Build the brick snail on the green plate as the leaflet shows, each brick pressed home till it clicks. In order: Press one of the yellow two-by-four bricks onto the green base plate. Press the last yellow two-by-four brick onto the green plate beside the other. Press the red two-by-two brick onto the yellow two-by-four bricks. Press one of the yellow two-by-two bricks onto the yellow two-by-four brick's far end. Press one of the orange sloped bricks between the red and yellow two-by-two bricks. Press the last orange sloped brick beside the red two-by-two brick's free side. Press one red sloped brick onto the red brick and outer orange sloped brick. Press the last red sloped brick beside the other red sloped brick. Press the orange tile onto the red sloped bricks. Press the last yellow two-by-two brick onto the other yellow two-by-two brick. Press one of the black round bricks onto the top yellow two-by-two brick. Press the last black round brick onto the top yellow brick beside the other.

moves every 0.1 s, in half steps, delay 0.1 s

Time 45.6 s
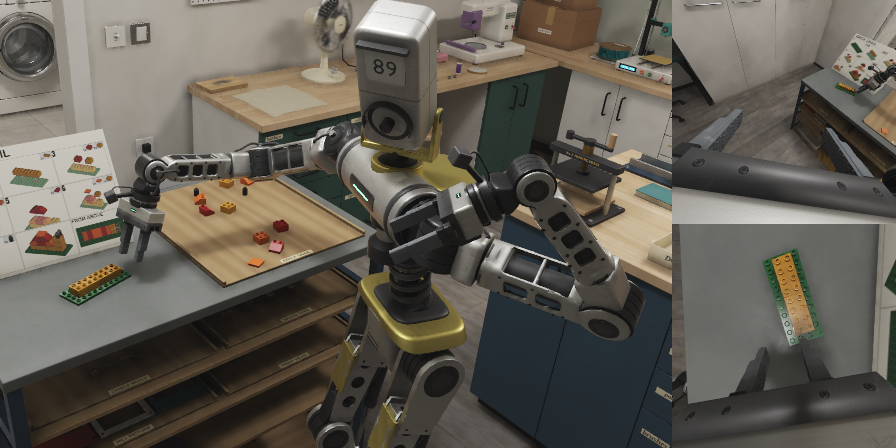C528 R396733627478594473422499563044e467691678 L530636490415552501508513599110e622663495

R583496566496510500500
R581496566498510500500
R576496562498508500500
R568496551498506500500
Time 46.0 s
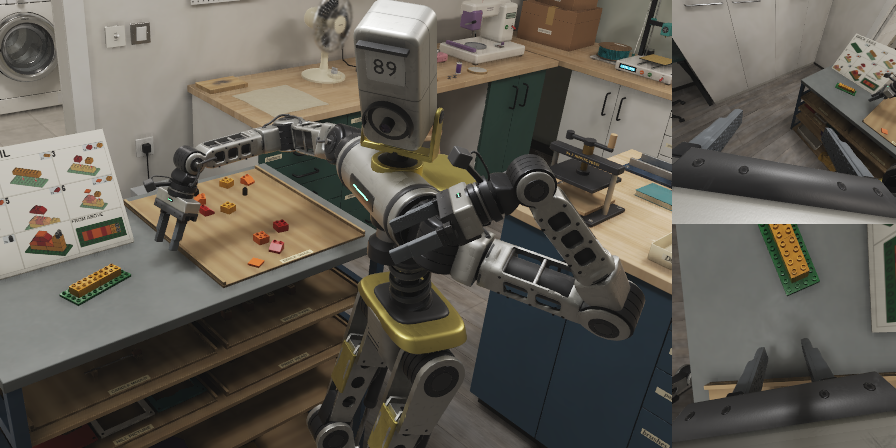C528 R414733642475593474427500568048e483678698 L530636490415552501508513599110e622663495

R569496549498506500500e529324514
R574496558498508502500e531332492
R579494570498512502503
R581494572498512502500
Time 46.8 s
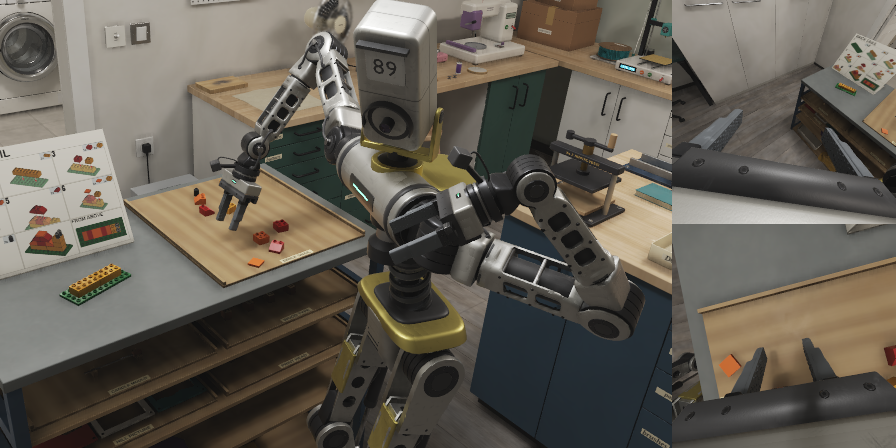C528 R447730668469592475437500578051e503624699 L530636490415552500508513599110e622663495

R583498568498510500500
R585498567500508500503
R585498567500508500500
R581502564500508502500
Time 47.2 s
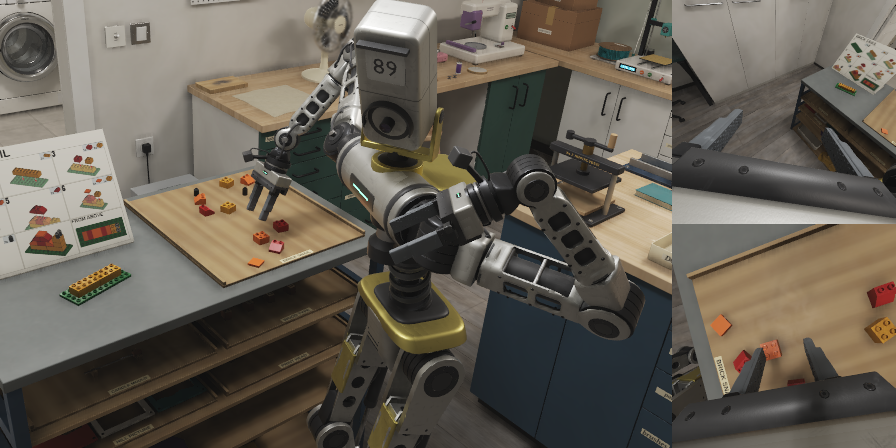C528 R465729683466591477443500582054e526623700 L530636490415552501508513599110e622663495

R570510555498508502500
R545518535498506500500
R523520518
R508512507
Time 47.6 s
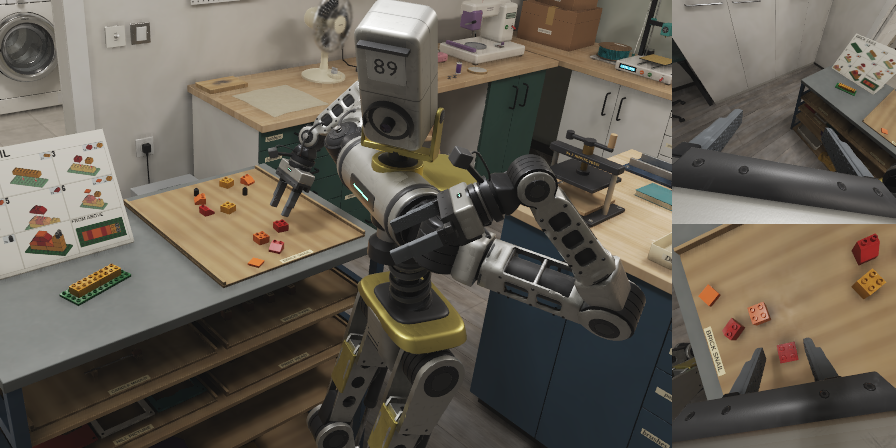C528 R478732692464590477448501585054e546629698 L530636490415552501508513599110e622663495

R502504502
hold
hold
R500510500
R500522500
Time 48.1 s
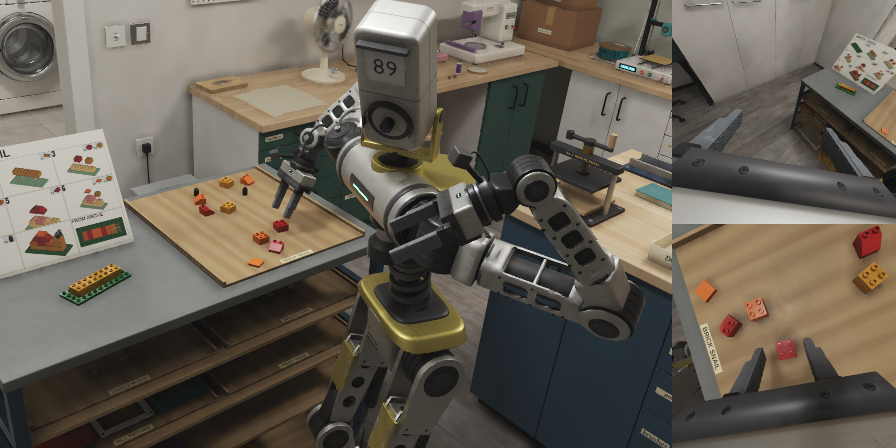C528 R479733693464591478448500585054e546630698 L530636490415552501508513599110e622663495

R498536500
R500546502502498500500
R500540500
R500526500
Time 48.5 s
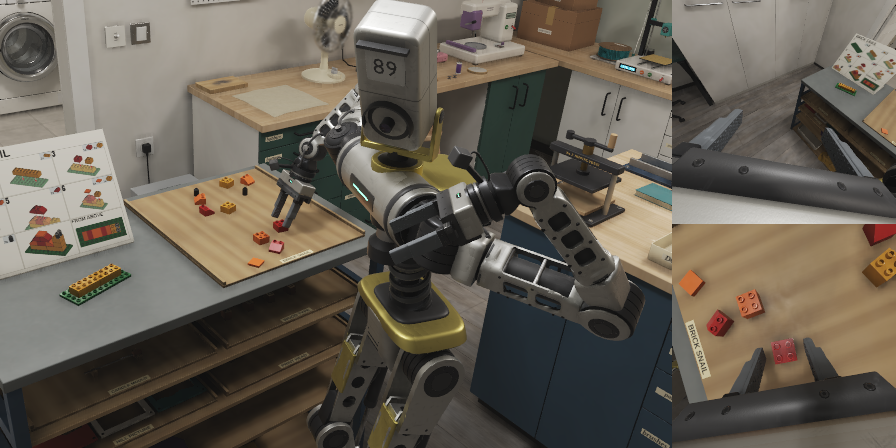C528 R479741693465591478447500585054e543633701 L530636490415552501508513599110e622663495

hold
hold
R500500500
R500500500500500500460
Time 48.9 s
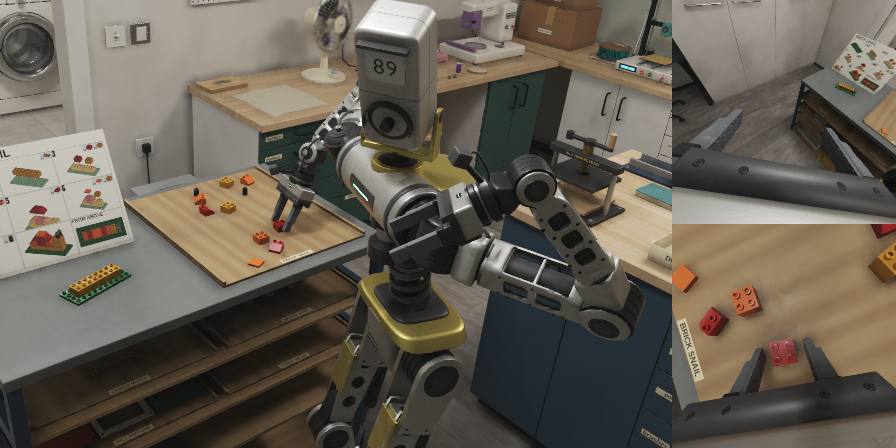C528 R479743693464591478447500585054e541635702 L530636490415552500508513599110e622663495

R500500500500500500460
R500500500500500500461
hold
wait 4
R500484500
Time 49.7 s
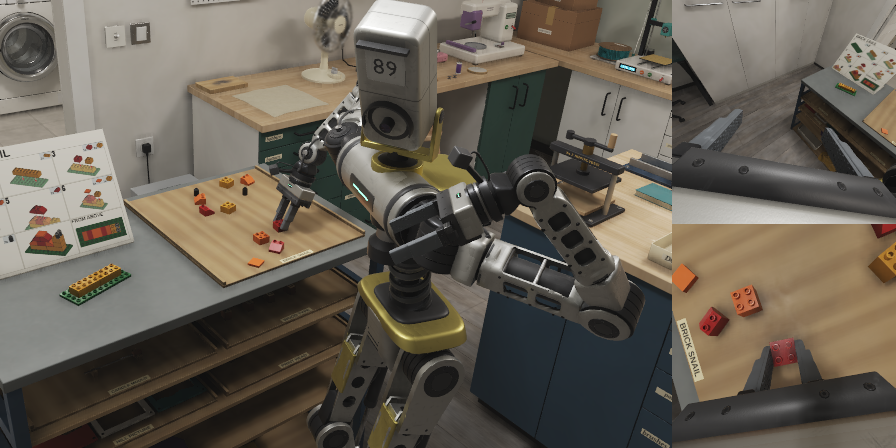C528 R479743693464591478447500585031e541635702 L530636490415552500508513599110e622663495

R496468498
R483454485500498500500e507472486
R462448469500494500500e485468491
R439462455500492500500
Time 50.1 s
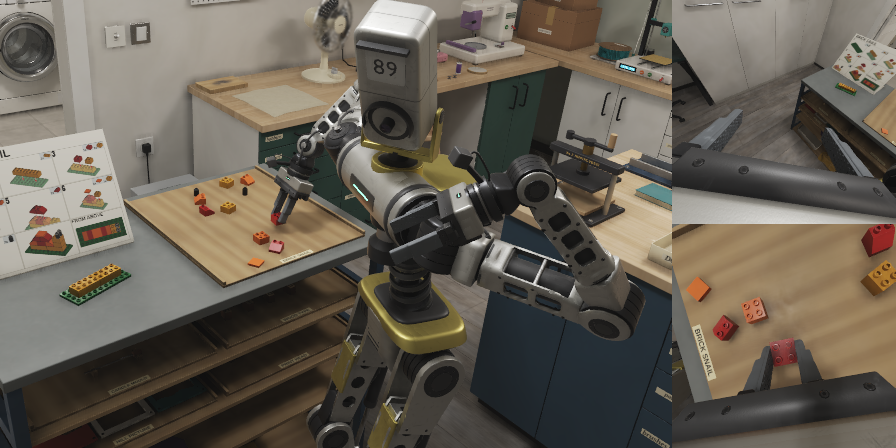C528 R476736691465591478446500584031e542632701 L530636490415552500508513599110e622664495

R424482442500490500500
R417494434500490500500
R417498434498490500500
R417500434498490502500
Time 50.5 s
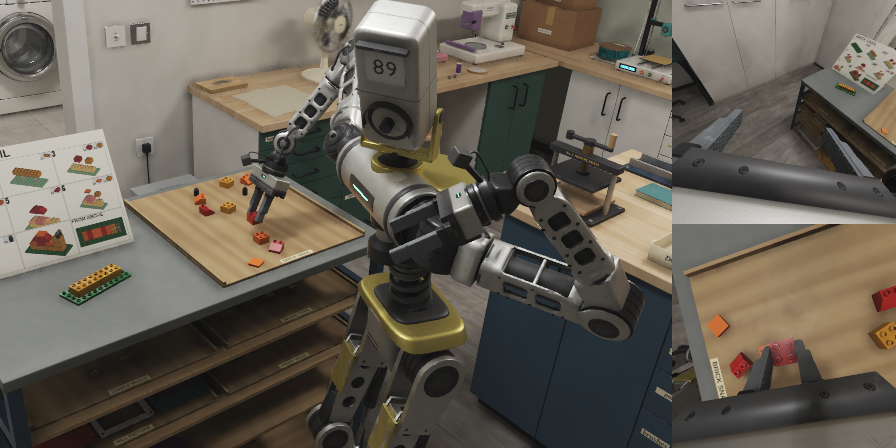C528 R460732678467591475440500580031e525625702 L530636490415552500508513599110e622664495

R415498433500490502500
R417498434500492502500
R417498434500492502500e434536503
R417498434500490502500e445560510
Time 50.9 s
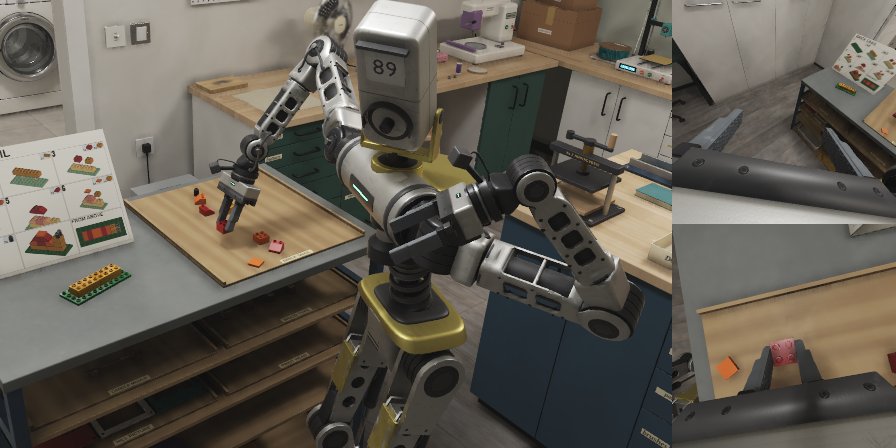C528 R442732664469591473434500575031e503627701 L530636490415552500508513599110e622664495

R415496435500490500500
R415498435498490500500
R415498433498490502500
R417498436500490502500
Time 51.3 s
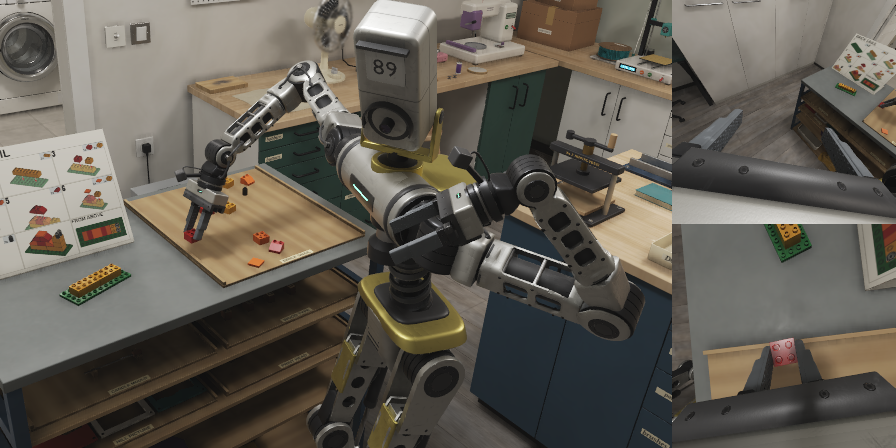C528 R424732650471591470428501570031e492644703 L530636490415552500508513599110e622664495

R416498438500492502500
R417498436500492500500
R417498434500490500500
R417498432500490500500
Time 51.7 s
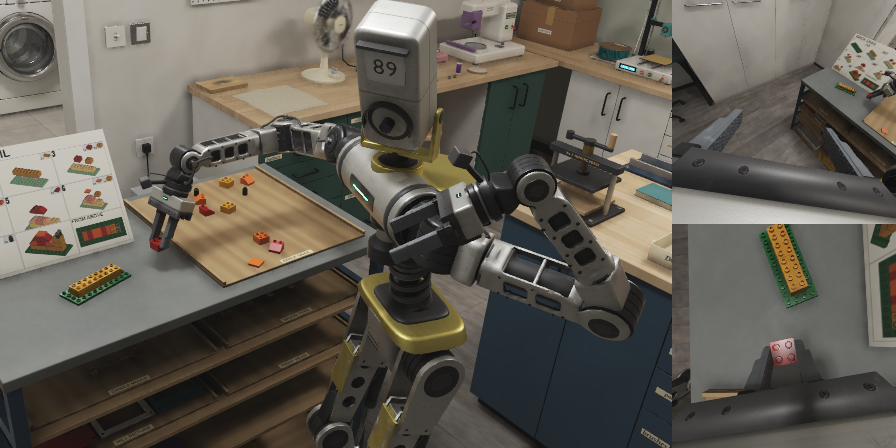C528 R405731637473591468424501565031e482678697 L530636490415552500508513599110e622664495

R419500432502490500500
R419500432502490502500
R419500432500490502500
R421502436500490502500
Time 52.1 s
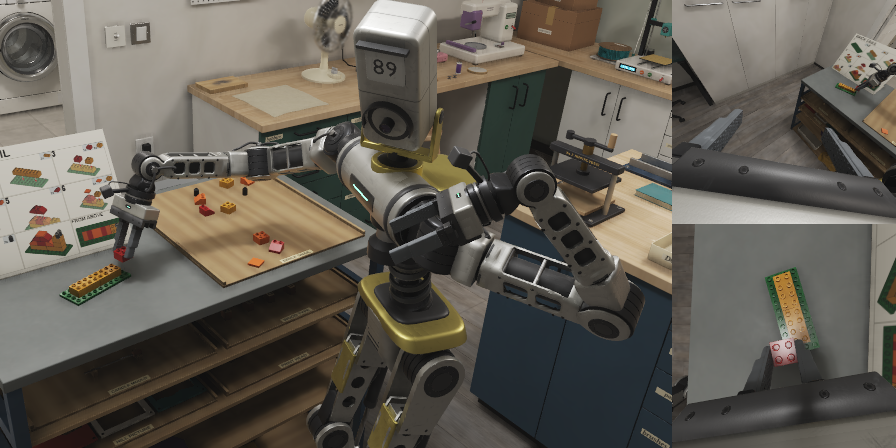C528 R388731622476591466419500559031e466691677 L530636490415552500508513599110e622663495

R426506442500490502500
R447514458500492502500
R470520478
R488514493
